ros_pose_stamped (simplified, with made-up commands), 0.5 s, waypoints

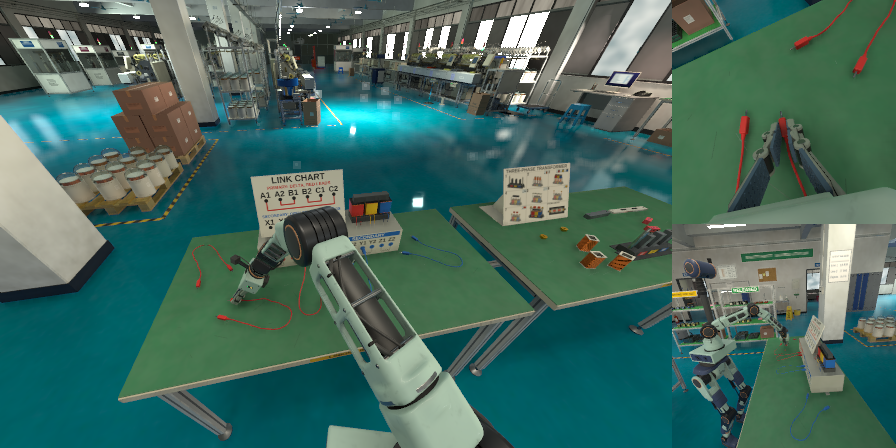R 461 555 24, -7 59 -81, 99 11 -1, 12. Base. Camera 6 143 751, 79 7 -61, 9 -100 0
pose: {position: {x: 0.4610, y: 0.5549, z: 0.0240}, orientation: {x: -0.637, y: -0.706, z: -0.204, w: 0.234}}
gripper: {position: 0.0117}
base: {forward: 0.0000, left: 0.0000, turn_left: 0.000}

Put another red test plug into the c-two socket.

pose: {position: {x: 0.5065, y: 0.4569, z: 0.0916}, orientation: {x: -0.764, y: -0.568, z: -0.243, w: 0.186}}
gripper: {position: 0.0001}
base: {forward: 0.0002, left: 0.0001, turn_left: 0.000}
